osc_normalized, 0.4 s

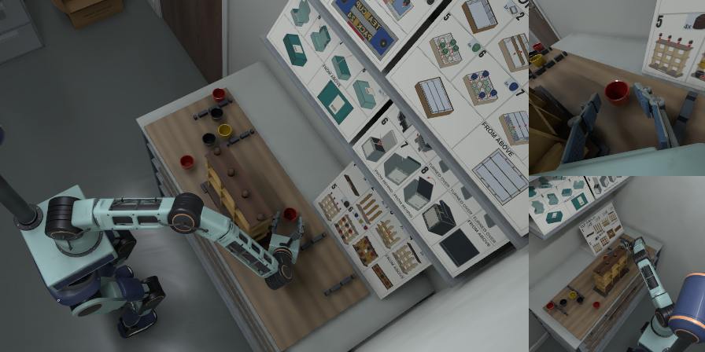R 657 -289 70, 62 61 -50, 70 -71 0, 68. Base. Camera 151 -699 1744, 28 32 -90, 84 -54 7

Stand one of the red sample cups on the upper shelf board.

[0.039, 0.041, -0.142, 0.000, 0.000, 0.000, 0.01, 0.000, 0.000, 0.000]
